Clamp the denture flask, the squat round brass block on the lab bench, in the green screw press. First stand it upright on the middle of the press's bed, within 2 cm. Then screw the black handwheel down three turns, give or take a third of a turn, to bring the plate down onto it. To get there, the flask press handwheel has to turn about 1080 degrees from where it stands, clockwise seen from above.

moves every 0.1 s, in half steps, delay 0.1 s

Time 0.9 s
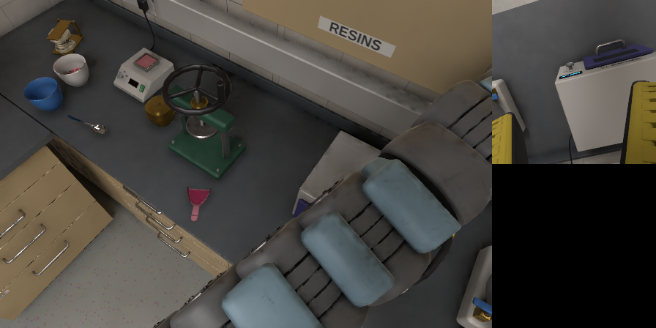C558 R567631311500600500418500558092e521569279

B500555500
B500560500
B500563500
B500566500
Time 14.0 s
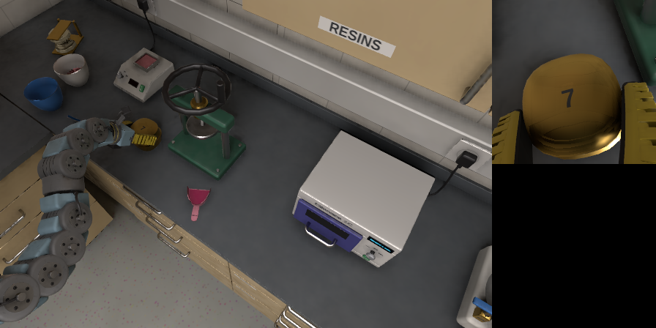C558 R411719413537574556583500445083e394684318

R480518430
R479518429
R479518429
R479518432
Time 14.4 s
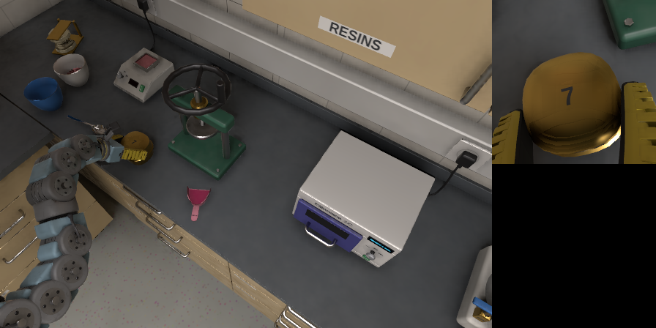C558 R406718398537574557584500445082e395688306

R486518444
R488516458496500502511
R495516472
hold
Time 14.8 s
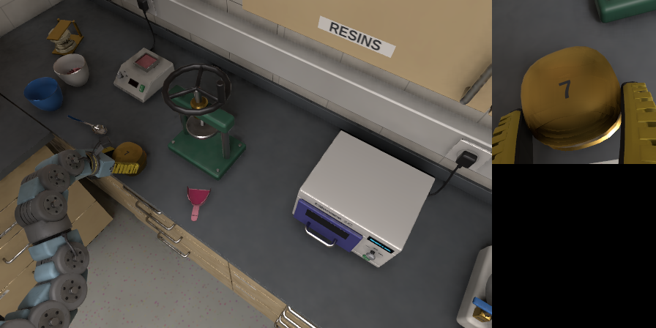C558 R403720387536575556584500445089e395690299

hold
hold
hold
hold
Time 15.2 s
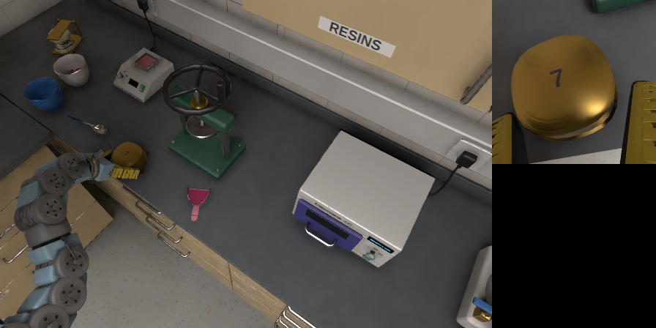C558 R403721387536575555583500445092e395689299

R498500496505502496500
R496498492510502492500
R494498488518500488500e489520463
R491498489524500483500
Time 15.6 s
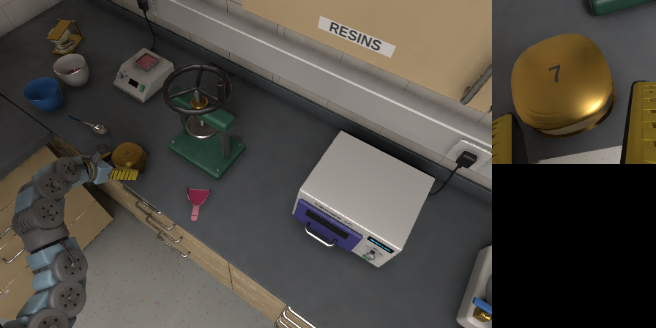C558 R402720386541569560583500444092e394692295

R490504486527500482500
R494502491530500482500
R496506492529500479500
R496508492529500479500
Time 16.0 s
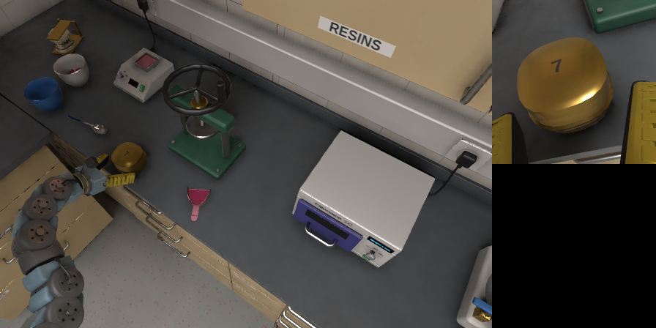C558 R400721384550548572583500444092e392697285

R498508496531500480500
R498510496531500480500
R498512496529502479500
R498510496528502481500
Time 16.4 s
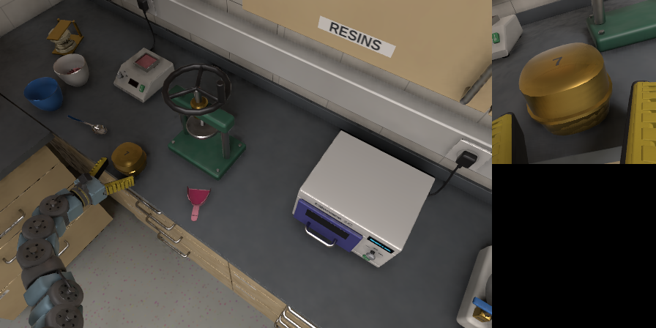C558 R400723383556522580582500443092e390705280

R497516498523500484500
R498518499519500486500
R501522503513500492500
R503526502
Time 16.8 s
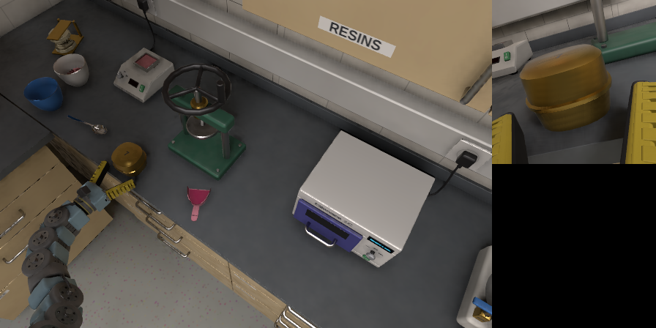C558 R400727383557503582582500443092e388710280

R502518501500502500500
hold
hold
R503502502500494500500
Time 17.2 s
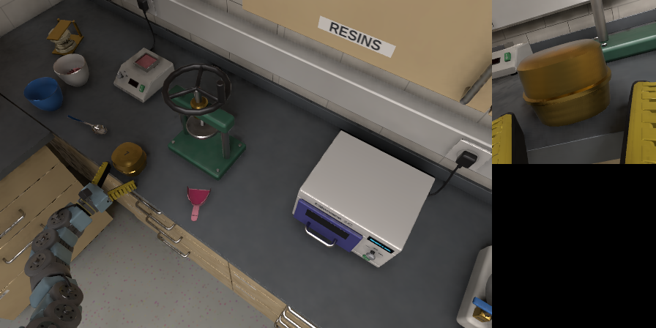C558 R400728383557502582582500443092e388711280

R504494508501486498500
R510494514
R514496522500496500500
R513500524
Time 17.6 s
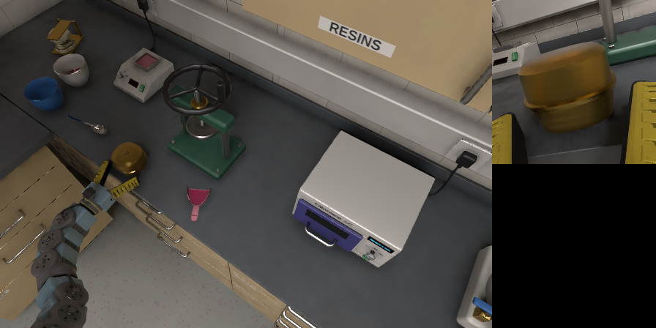C558 R401727386551501586586500449092e392709281

R517502524
R515502525
R511502522
R512502518500500500500
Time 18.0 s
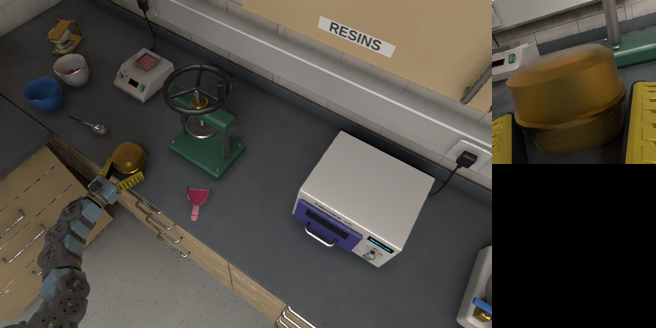C558 R405727392551501586586500449092e392709285

R511500515501500498500
R508500513
R506502512
R506502509
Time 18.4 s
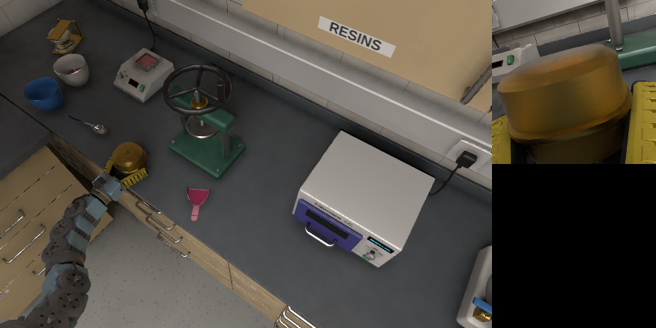C558 R406728394551500586586500449092e392709288

R504502508500500500490
R505502506503500499490
R504502505505502496490
hold
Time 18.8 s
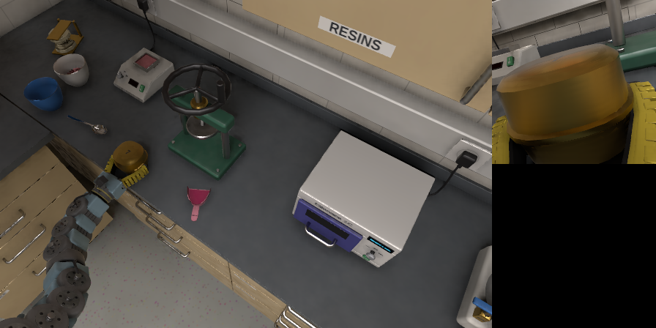C558 R407727395551499586586500449087e391709288

hold
hold
hold
R500484500507500497500
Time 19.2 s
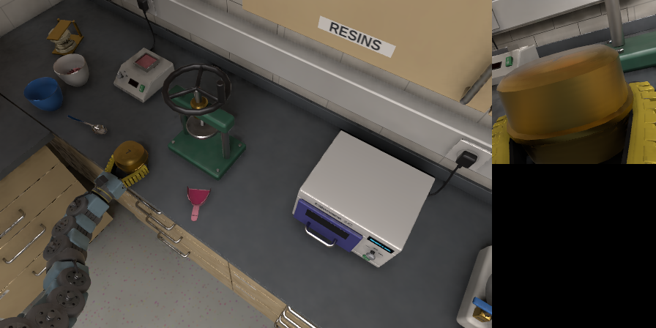C558 R407728395551499586586500449087e391709289

R500462500509500494500
R502434501509500494500
R510422500508500496500
R538426487508502496500
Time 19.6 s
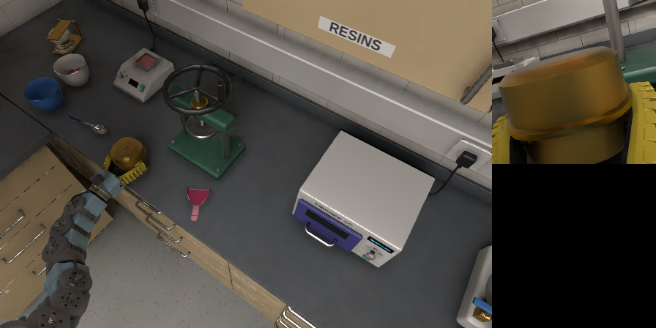C558 R408717394551494586586500449087e395706287

R565444472505504496500
R586468460501506498500
R594486453501506498500
R595492454500504500500
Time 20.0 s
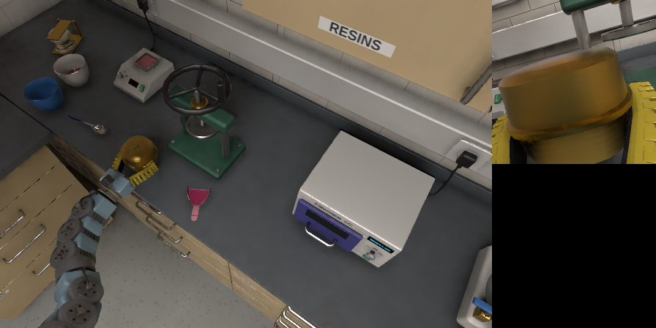C558 R424710386554492584584500446087e408701279

R596498457497506501500
R590504472496506502500
R577514490494506505500
R553518508494504505500
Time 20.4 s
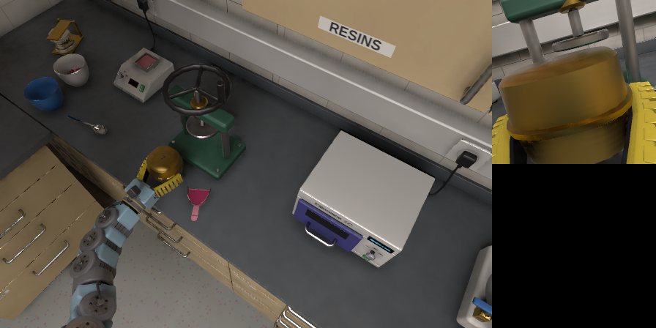C558 R444713379557496582582500443087e417697273

R527516521495502504500
R506508519496500502500
hold
R500496500
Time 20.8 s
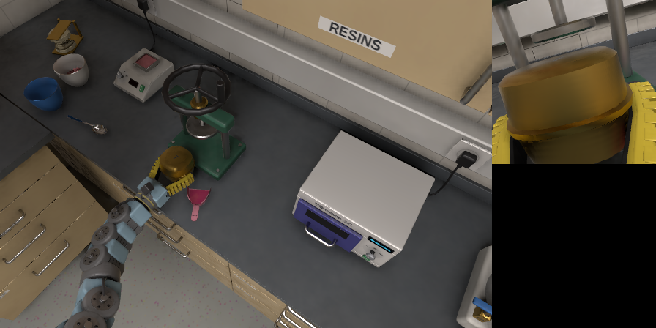C558 R448716382558500582582500442087e417697275

hold
hold
hold
R502494504
hold
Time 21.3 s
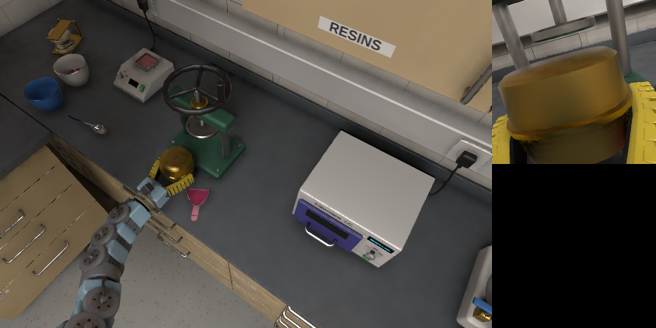C558 R448716382558500582582500442087e417697275

hold
hold
R511496515
R523496530
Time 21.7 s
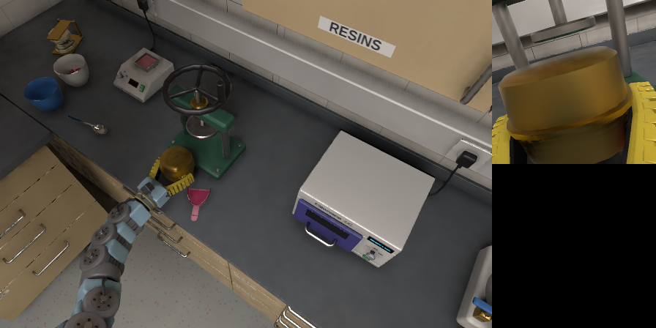C558 R449716383557500582582500443087e417697277

R531494546500500500500
R537498555499500502500
R541496560
R541496557
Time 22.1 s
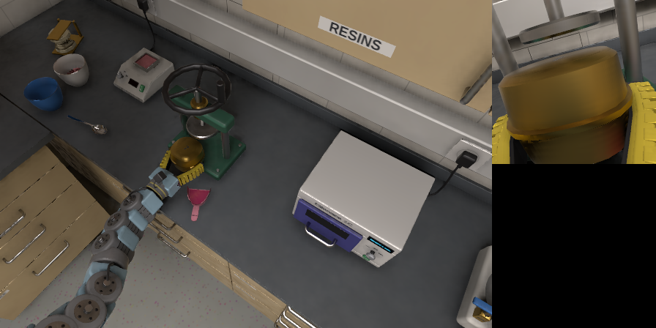C558 R457717395557501582582499443087e416697288

R536494557499500502500
R534494556
R532496549
R527504538499502502500e474496555
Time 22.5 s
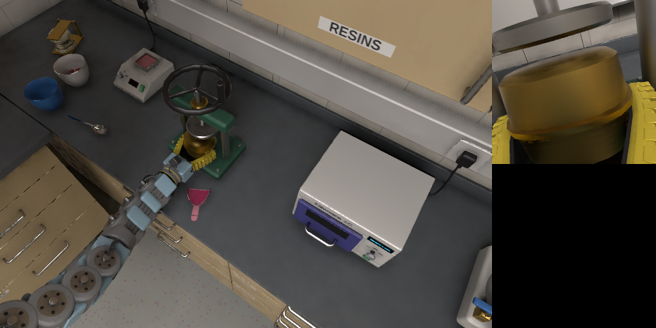C558 R465717406557502582582500443087e412694303

R516510523498502503500e482500536
R509516511498502503510e489506519
Re493504507
R499504502
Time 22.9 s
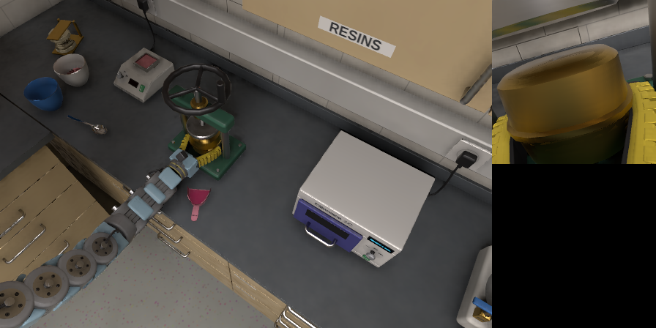C558 R467720409558504582582500442091e409695308

R501500503
Re503504495
hold
Re505510493
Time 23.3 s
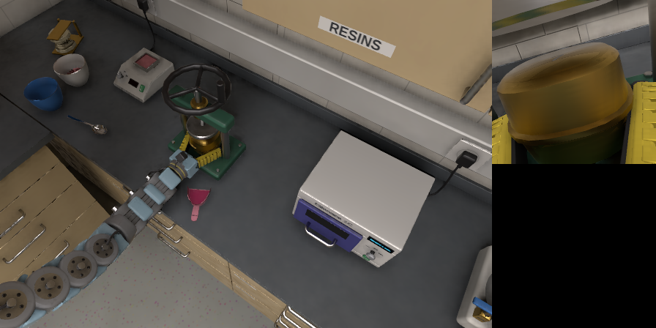C558 R467720409558504582582500442092e409696307

hold
Re505510493
hold
Re501508496
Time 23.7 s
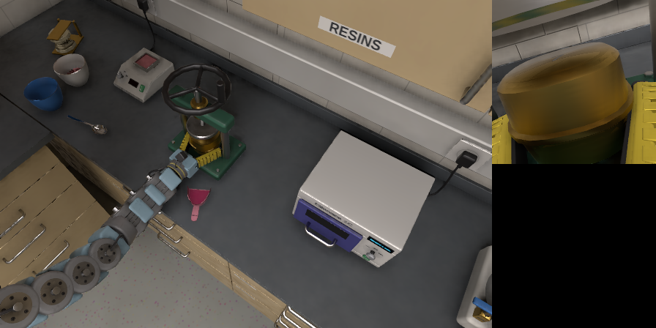C558 R467720409558504581582500442092e409699307

hold
Re501508496
hold
Re498510496
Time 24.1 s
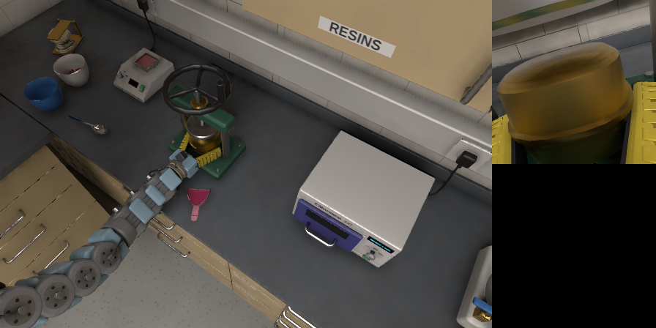C558 R467720409558504581582500442092e409701306

hold
Re497508498
hold
Re494508498
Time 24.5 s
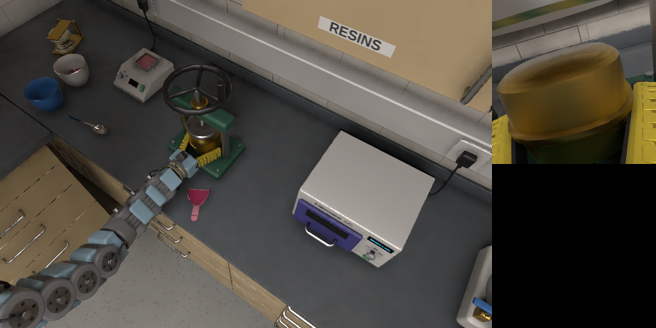C558 R467720409558504582582500442092e408703306

hold
hold
Re494506501
hold
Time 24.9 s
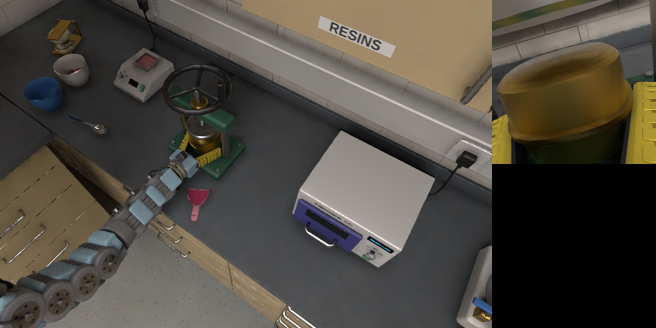C558 R467720409558504582582500442092e406704306

Re494504501
hold
Re494502501
hold
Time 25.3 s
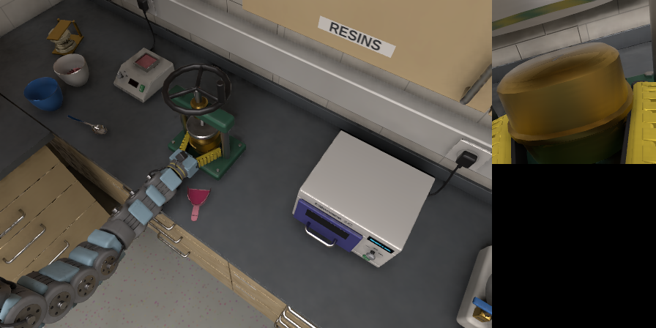C558 R467720409558504582582500442092e405705307

R502502501
R502504501
hold
hold
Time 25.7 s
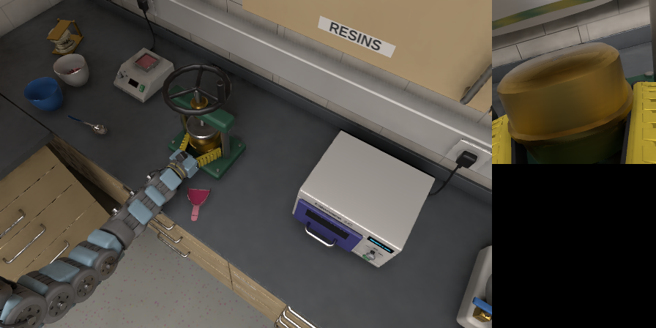C558 R467720409558503582582500442092e405705307

hold
R498504496
R491504484
R481504472
R478504465
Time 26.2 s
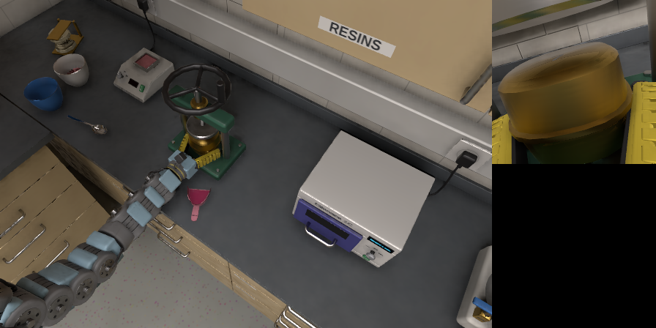C558 R465720407558504582582500442092e403706304

R466502457497498501500
R460496438
R453490428
R499500502
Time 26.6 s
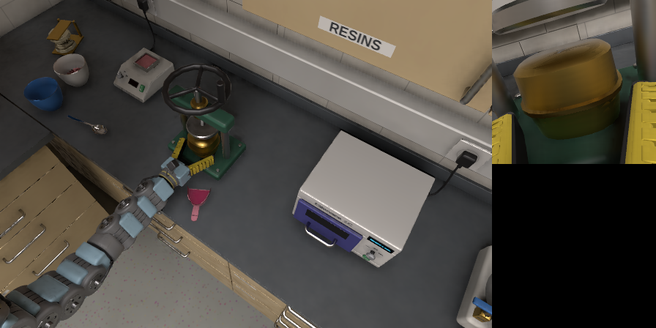C558 R462720402558505582582500442092e398709299

R498500499498500499500
hold
R500500500500500500500
hold
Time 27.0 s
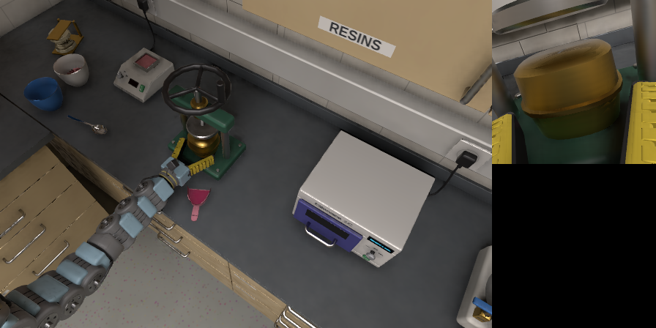C558 R461720402558505581582500442092e398709299

hold
hold
Re508500496
hold
Re511498495
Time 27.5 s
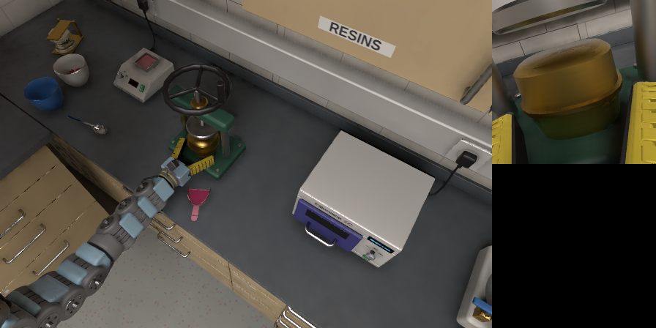C558 R461720402558505582582500442092e399709298

hold
Re511496495
hold
Re513496495
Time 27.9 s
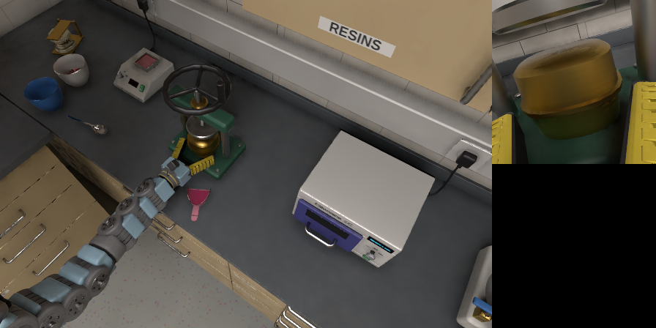C558 R461720402557505582582500443092e401708297

R500500500
Re515494496
R498500499
R494496491e505498486
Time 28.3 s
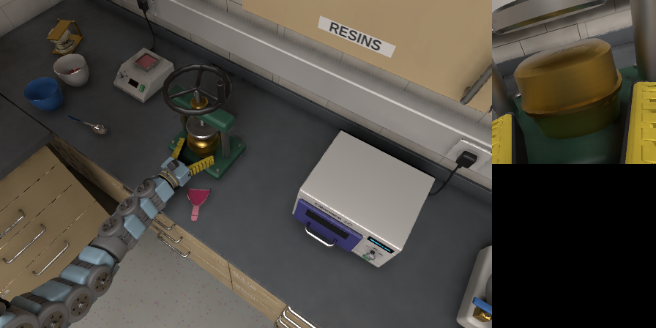C558 R461720402557505582582500443092e404707296

R486492481e495502475
R477490467e480510462
R467490453e467516450
R460484435e458516434
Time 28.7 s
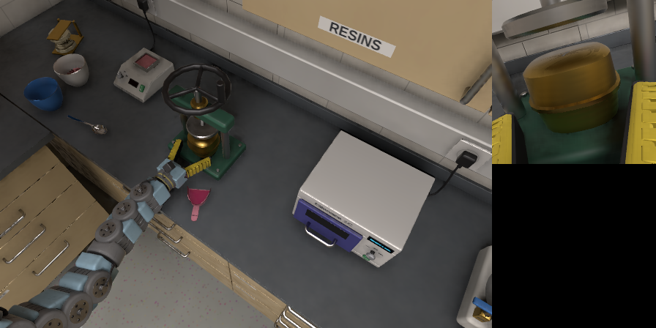C558 R457718396558506581582500442092e400709289

R456474430
R465462442502504501500
R481448465501508503500
R489442480499510502500
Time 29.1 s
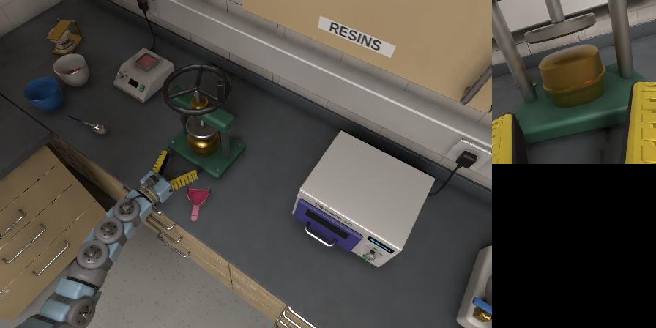C558 R449712383559508580581501441092e397708276

R494436484497514505500
R497416486494520508500e516458519
R500400493492524509500e515448542
R501394496490526510500e512444557
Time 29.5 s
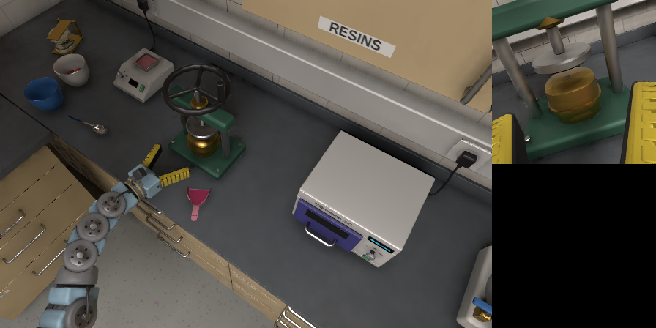C558 R447696380566514573574502433092e402698278

R503394495490526510500e508440569
R505394493490526510500e507436578
R502394494492526512500e496436590
R501394491489528512500e492430599
